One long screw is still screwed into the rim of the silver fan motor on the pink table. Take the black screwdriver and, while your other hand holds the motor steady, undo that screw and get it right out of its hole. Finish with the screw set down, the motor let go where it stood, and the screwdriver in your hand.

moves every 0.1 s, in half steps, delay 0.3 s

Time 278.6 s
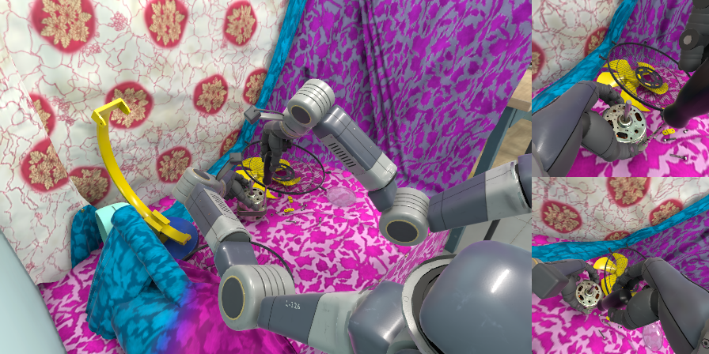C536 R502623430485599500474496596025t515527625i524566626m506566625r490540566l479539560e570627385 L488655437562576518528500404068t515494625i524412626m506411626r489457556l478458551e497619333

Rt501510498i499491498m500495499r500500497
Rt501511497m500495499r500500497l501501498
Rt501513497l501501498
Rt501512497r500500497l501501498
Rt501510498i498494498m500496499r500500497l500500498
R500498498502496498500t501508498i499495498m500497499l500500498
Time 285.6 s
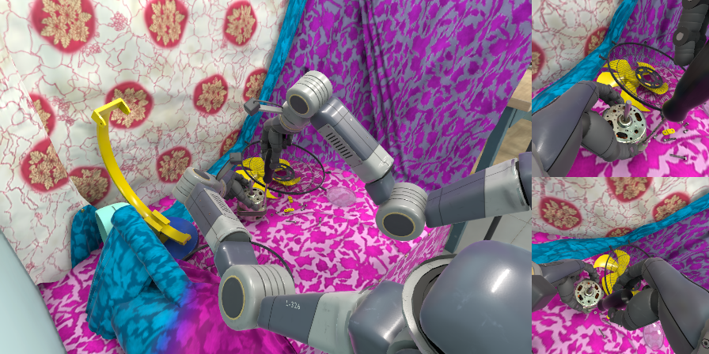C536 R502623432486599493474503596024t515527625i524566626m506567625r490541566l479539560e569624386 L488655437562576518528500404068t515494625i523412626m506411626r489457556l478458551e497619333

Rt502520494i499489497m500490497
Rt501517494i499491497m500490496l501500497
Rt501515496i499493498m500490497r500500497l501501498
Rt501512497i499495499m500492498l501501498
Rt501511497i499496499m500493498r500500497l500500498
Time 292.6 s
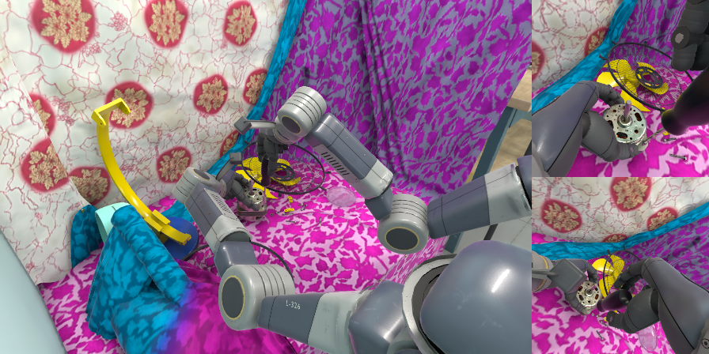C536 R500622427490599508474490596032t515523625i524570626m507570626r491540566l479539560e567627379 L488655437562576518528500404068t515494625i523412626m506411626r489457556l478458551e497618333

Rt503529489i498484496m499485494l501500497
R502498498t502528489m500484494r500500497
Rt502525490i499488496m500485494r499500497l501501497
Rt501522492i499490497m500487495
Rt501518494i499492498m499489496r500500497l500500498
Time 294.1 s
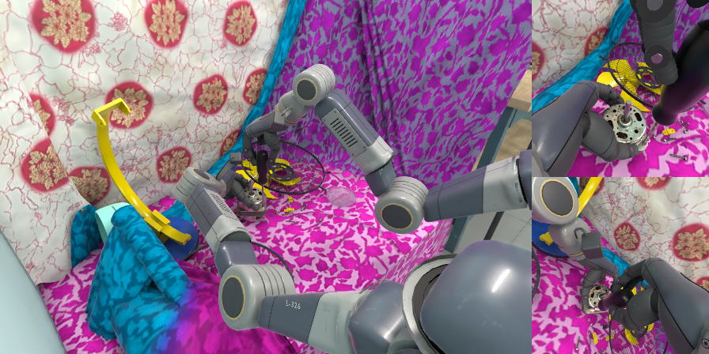C536 R497622430501600501408500539020t515530624i524564625m506566625r490542556l478541551e569623389 L488655437562576518528500404068t515494625i523412625m506411626r489457556l478458551e497618333

R518502499503394512500r500501500
R522502497505410514500
R520502497505430514500
R512502499504462508500
R506500498502488502500t499513496m500492497
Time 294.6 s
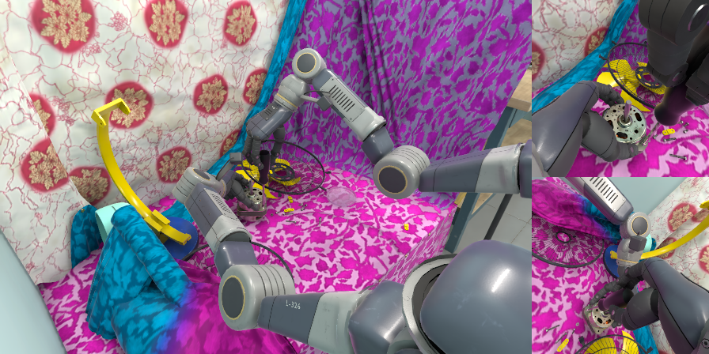C536 R499622430493600501418495443019t515530624i524564625m506566625r490543556l478542551e570611402 L488655437562576518528500404068t515494625i523412625m506411626r489457556l478458551e497619332

hold
hold
hold
Rt500509498i499497499m500494498
Rt500503499i500499499m500498499
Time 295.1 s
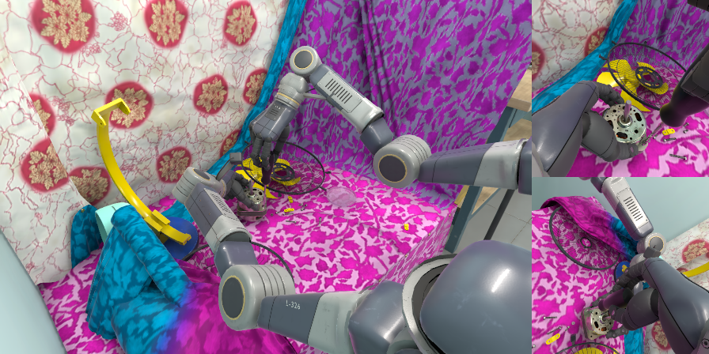C536 R501622430488599500435492424020t515530624i524564625m506566625r490543556l478542551e571607405 L488655437562576518528500404068t515494625i523412625m506411626r489457556l478458551e497619332

Rt500499500i500501500m500501500
Rt500498500i500502500m500502500
Rt500497500i500504500m500503500
Rt500496500i500505500m500504500
Rt500489500i500511500m500510500r500498503l501498502
Rr500497504l500499503
Rr500498507l501498506
Ri500503500
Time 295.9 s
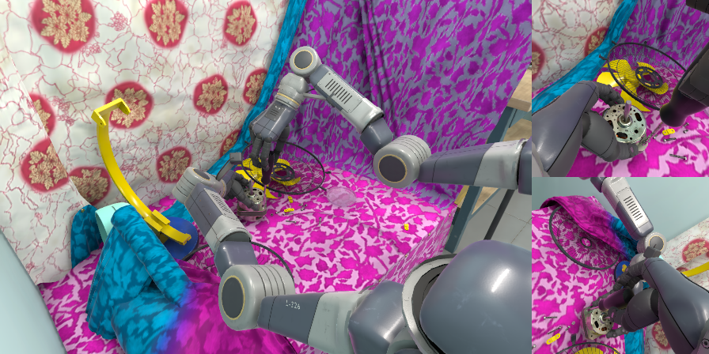C536 R501623430488599501435492424027t515526624i524567625m506569625r490543556l478542551e571607405 L488655437562576518528500404068t515494625i523412625m506411626r489457556l478458551e497619332

Rt500498501i500501501r500500503l500500502
Ri500501501r500500502l500500502
Rr500500502
hold
Rr500500502l501500501
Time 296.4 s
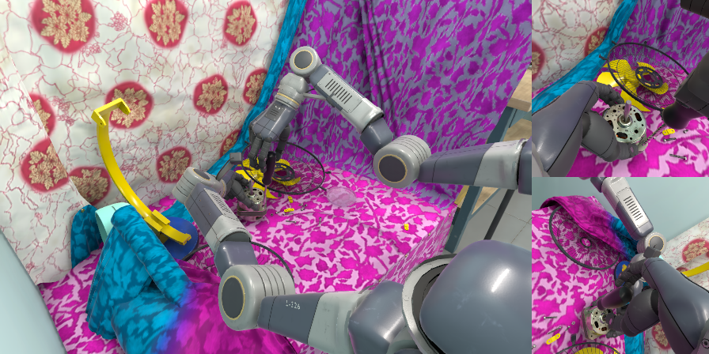C536 R501622430488599501435492424047t515516625i524577625m506578625r490540563l478540557e571607405 L488655437562576518528500404068t515494625i523412625m506411626r489457556l478458551e497619332

R502500498500504500500l501500501
R504500498498526500500
R506498498494550502500e505550474
R504498498490574501500
R502498496488590501500
R502500496488596501500
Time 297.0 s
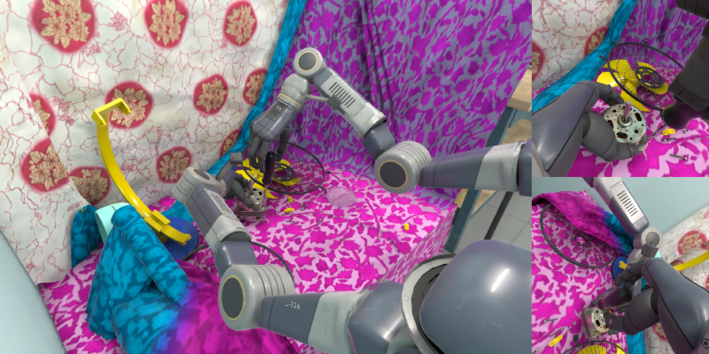C536 R502623430488599501425492434047t515516625i524578626m506578625r490540566l479539559e571610404 L488655437562576518528500404068t515494625i523412625m506411626r489457556l478458551e497619332

R502498498488596501500
R502498498490582503500
R500498498492562502500
R500498498496534500500
hold
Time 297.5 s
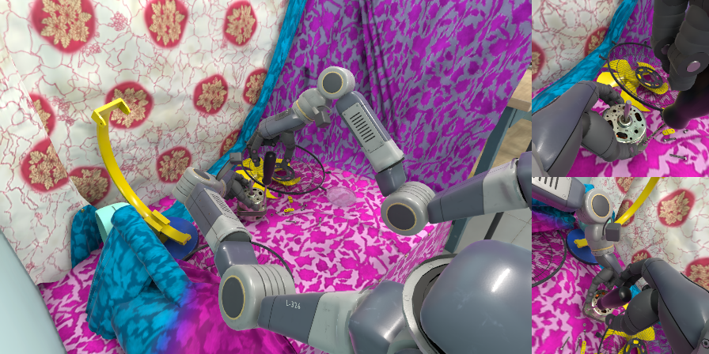C536 R502622430487599501402487514047t515516625i524578626m506578625r490540566l479539559e574627391 L488655437562576518528500404068t515494625i523412625m506411626r489457556l478458551e497618332

hold
R502498498500500500500
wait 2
R500500496
R498500496502500498500
R498498496
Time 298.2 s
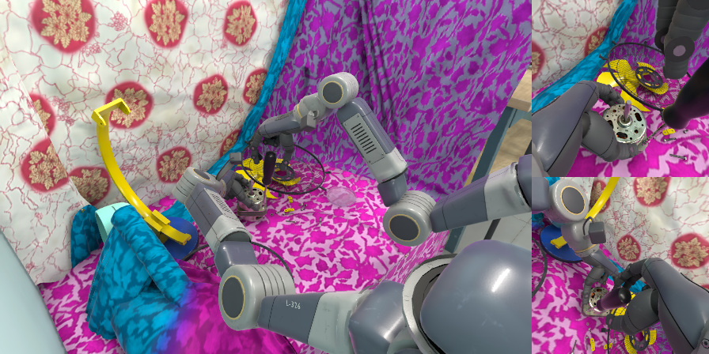C536 R502622429486599501407487536047t515516625i524578626m506578625r490540566l479539559e574630387 L488655437562576518528500404068t515494625i523412625m506411626r489457556l478458551e497618332

hold
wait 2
Rt500509500i500491500m501492500
Rt500513500i500487500m501488500
Rt500513500i500488500m500488500
Rt501506498i500496499m500498499
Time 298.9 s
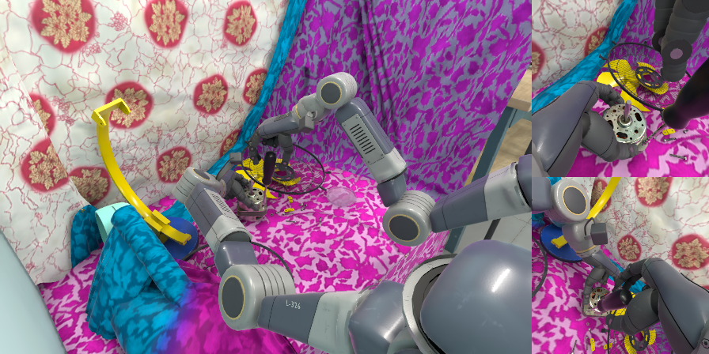C536 R501622429487599502407488535047t515516625i524578626m506578625r490540566l479539559e574630387 L488655437562576518528500404068t515494625i523412625m506411626r489457556l478458551e497618333

Rt502517495i499491497m499493497r500500498l500500498
Rt502517494i499491497m500493497r500500497
Rt502520494i498487497m500490497l501500497
Rt503526491i498484495m500488496r500500497
Rr500500497l501501498
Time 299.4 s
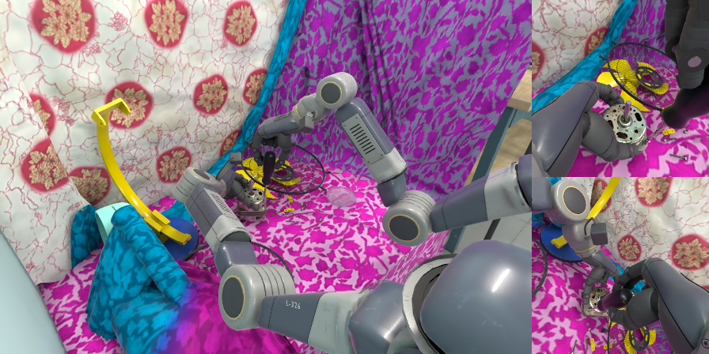C536 R501622429487599502407488535024t515528624i524567625m506567624r490540566l479539559e574630387 L488655437562576518528500404068t515494625i523412625m506411626r489457556l478458551e497618333

Rt502525491l500500498
Rt502523492i498487496m499490496r500500497l500500498
Rt502520494i498489497m499491497l500500498
R496498500500492496500t501516495i498491498m500492498r500501497l500501498
R488498501501478488500t501515496i498492498m500493498r500501497l500501498
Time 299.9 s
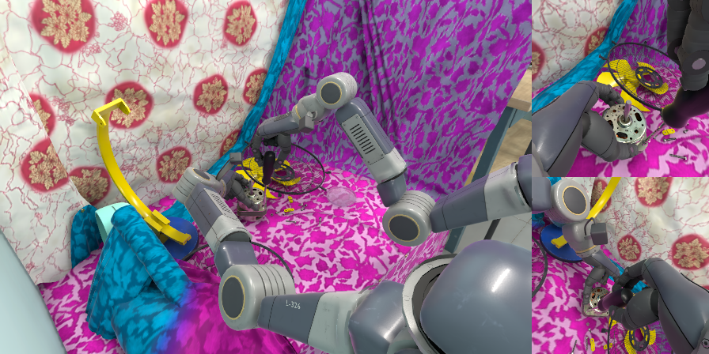C536 R501622429487599502407487535020t515530624i525564625m507565624r490540561l479540555e574630387 L488655437562576518528500404068t515494625i523412625m506411626r489457556l478458551e497618332

R482498503501466484500t501512497i498493498m500494498l500501498
R482498501501454486500t501510497i498494498m500495498r500501498
R488500501501446490500t500509497m500496498l500501499
R496500502498446496500t500508498i499495499r500501499
R504500504496446502500t500510498r499502499
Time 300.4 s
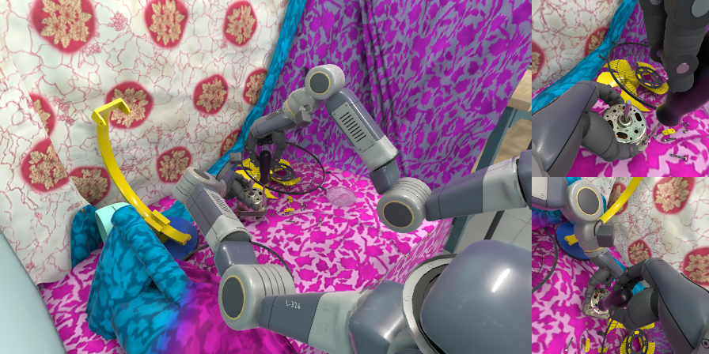C536 R498622429496600501401496516021t515529624i524564625m506565625r490541557l478541552e571624391 L488655437562576518528500404068t515494625i523412625m506411626r489457556l478458551e497618333

R512500509496446508500t501514496i499493498m500494498
R515500511493450514500t501515496
R515500511493460514500t501514496
R512500509495474510500t500512496
hold
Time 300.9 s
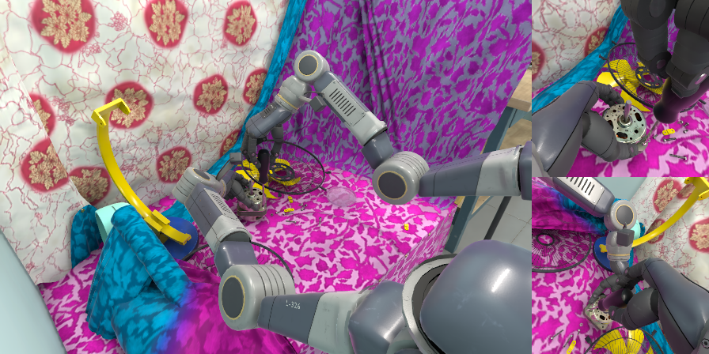C536 R498622431496600496407495465021t515529624i524564625m506565624r490543556l478542551e570613399 L488655437562576518528500404068t515494625i523412625m506411626r489457556l478458551e497618332

R502498498500498502500
hold
Rt501515496m500493498
Rt500507498i499496499m500497499
Rt500499500i500499500m500499500
